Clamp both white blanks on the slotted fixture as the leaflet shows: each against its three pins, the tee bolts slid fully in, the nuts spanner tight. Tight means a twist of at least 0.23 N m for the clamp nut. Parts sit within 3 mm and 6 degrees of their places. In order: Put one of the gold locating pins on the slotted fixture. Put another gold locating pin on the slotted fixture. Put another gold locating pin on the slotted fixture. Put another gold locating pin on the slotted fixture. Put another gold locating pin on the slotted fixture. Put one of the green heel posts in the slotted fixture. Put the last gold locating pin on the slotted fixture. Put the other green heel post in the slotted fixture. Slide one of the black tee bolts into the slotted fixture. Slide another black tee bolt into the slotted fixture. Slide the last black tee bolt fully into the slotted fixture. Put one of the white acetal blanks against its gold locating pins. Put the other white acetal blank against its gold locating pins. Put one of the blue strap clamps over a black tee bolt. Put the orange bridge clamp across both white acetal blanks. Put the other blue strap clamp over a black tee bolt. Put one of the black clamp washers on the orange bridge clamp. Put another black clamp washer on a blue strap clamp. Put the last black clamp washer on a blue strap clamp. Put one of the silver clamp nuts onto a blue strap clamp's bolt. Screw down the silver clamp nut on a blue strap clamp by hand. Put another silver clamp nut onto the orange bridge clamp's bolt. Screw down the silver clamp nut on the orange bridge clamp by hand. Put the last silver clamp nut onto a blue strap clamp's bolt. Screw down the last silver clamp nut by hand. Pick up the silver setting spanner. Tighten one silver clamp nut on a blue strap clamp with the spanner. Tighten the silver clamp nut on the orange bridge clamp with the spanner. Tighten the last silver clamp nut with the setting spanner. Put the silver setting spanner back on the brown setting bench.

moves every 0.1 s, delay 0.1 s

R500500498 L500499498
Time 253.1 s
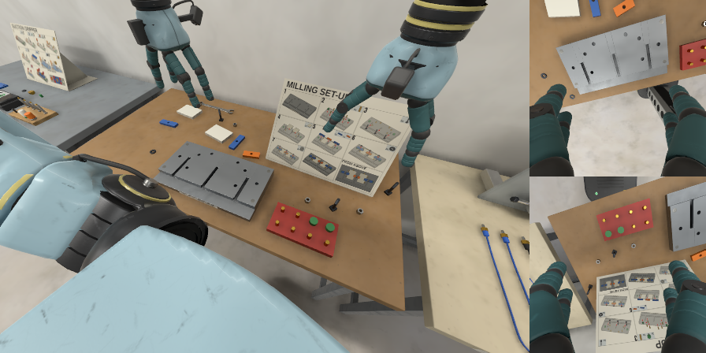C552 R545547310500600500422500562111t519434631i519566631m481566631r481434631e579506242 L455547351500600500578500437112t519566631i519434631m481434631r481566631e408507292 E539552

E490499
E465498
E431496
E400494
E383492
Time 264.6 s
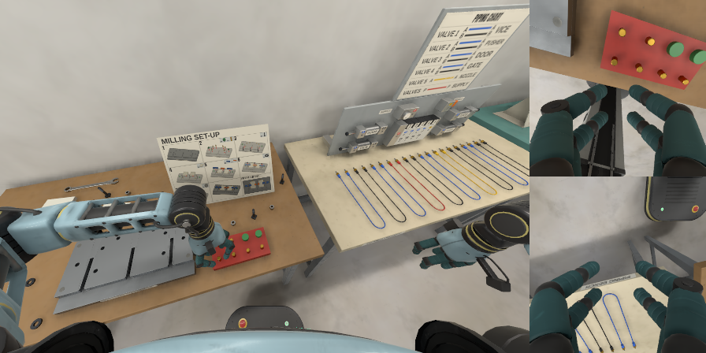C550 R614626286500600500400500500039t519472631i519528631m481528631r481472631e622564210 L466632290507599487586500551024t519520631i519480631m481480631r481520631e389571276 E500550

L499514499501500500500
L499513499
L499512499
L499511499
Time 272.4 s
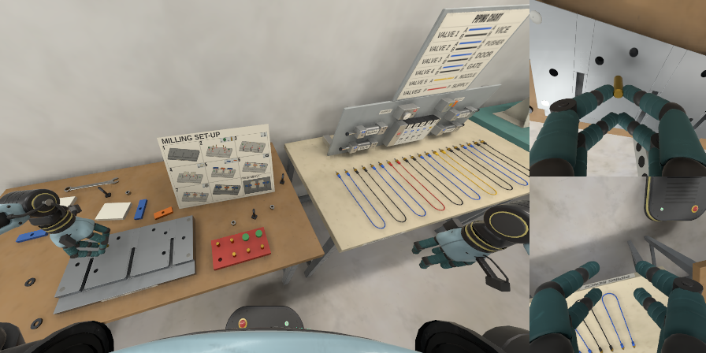C550 R613625286500600500400500500039t519472631i519528631m481528631r481472631e622564210 L368642298508599488586499551007t519512630i519489631m481494629r481506629e373551238 E500550

L484510500
L495510500
hold
hold
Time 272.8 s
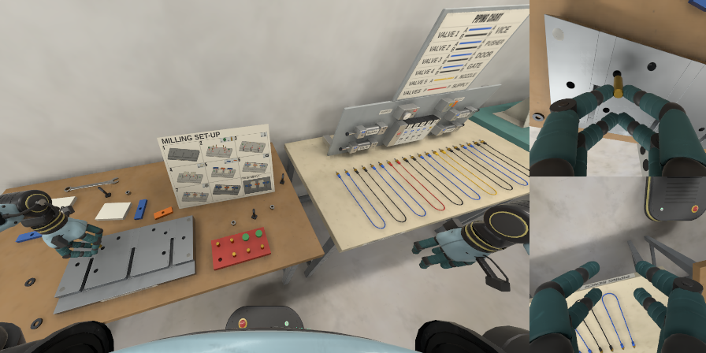C550 R613625286500600500400500500039t519472631i519528631m481528631r481472631e622564210 L362644299508599488586499551007t519512630i519489631m481494629r481506629e373552240 E500550

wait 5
L501499500
hold
hold
L500504499
L499508498
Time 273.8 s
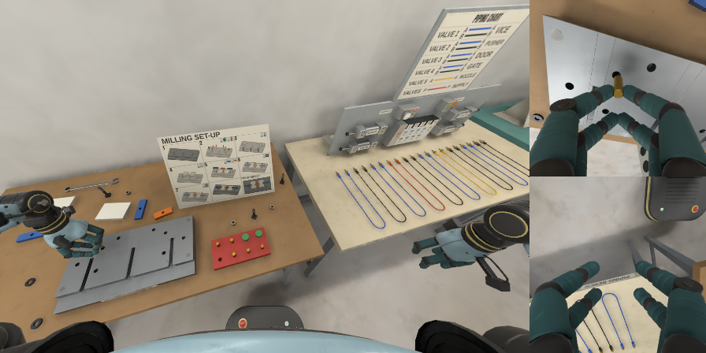C550 R613625286500600500400500500039t519472631i519528631m481528631r481472631e622564210 L362645299507599488586500551007t519512630i519489631m481494629r481507629e373553240 E500550

L499508498
hold
hold
hold
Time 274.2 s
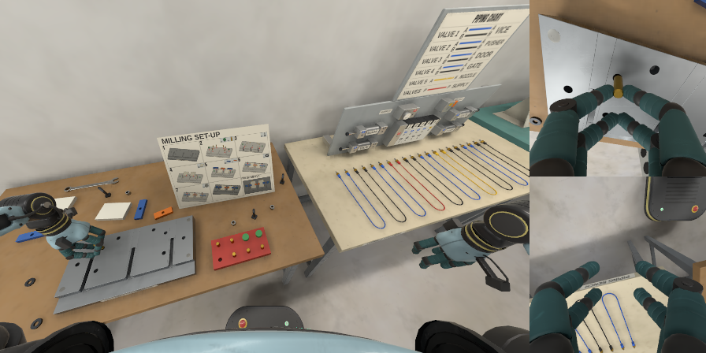C550 R613625286500600500400500500039t519472631i519528631m481528631r481472631e622564210 L362647299507599488586500551007t519512630i519489631m481494629r481506629e373553241 E500550

hold
L500500499
L500501499
L500503499
L500505499
L500508499
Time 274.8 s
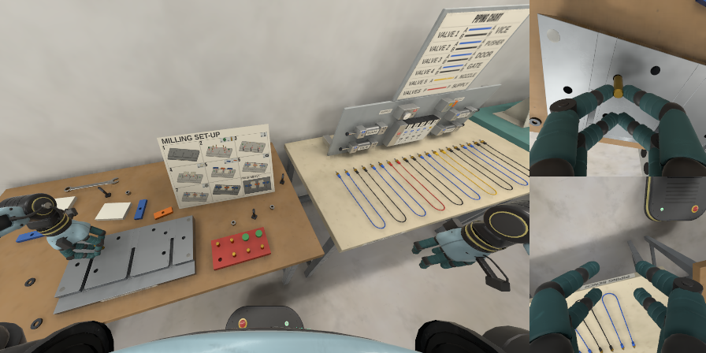C550 R613625286500600500400500500039t519472631i519528631m481528631r481472631e622564210 L362648299507599488586500551007t519512630i519489631m481494629r481506629e373554241 E500550

L500511499
L500511499
L501509499
hold
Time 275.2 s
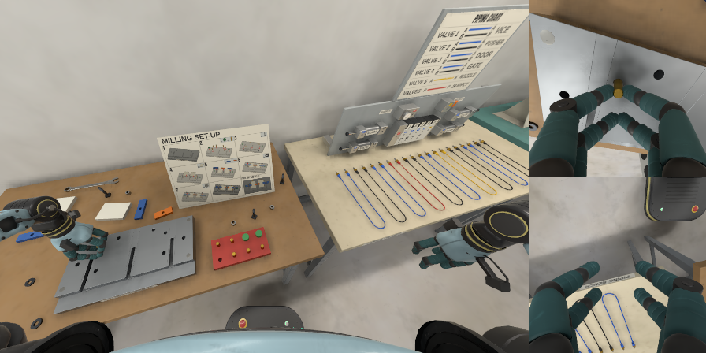C550 R613625286500600500400500500039t519472631i519528631m481528631r481472631e622564210 L362651299507599488586500551007t519512630i519489631m481494629r481506629e373555242 E500550

hold
L500500499
hold
hold
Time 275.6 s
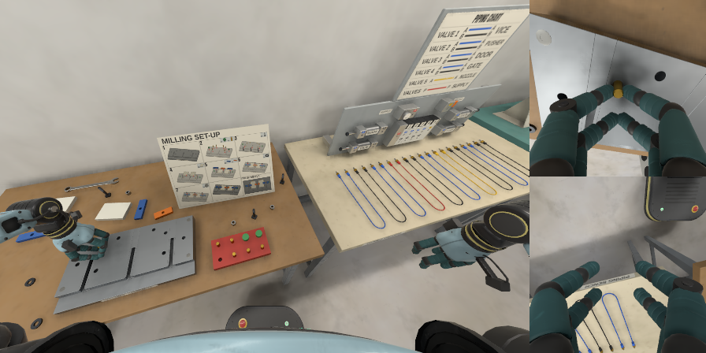C550 R613625286500600500400500500039t519472631i519528631m481528631r481472631e622564210 L362652299507599488586500551007t519512630i519489631m481494629r481506629e374555243 E500550

Lt500495498i500510496m500505498r500495498
Lt500498499i500503498m500502499r500498499
Lt500501500i500499500m500499500r500501500
Lt500503500i500497500m500497500r500503500
Lt500505500i500495500m500495500r500505500
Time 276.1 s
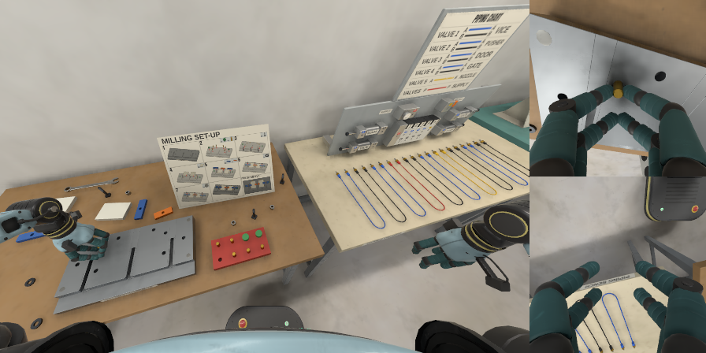C550 R613625286500600500400500500039t519472631i519528631m481528631r481472631e622564210 L362652299507599488586500551009t519513630i519488631m481494629r481507629e374555243 E500550

Lt500508500i500492500m500490501r500509501
Lt500505500i500494500m500490501r500509501
Lm500492501r500507501
L501498499m500495501r500505501
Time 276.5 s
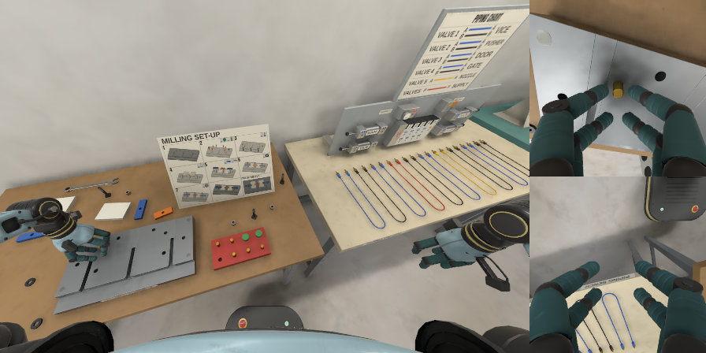C550 R613625286500600500400500500039t519472631i519528631m481528631r481472631e622564210 L362652299507599488586500551023t519520630i519481631m481485630r481515630e374555243 E500550

L501491499t500500501
L502482499r500502501
L511473500
L524470500
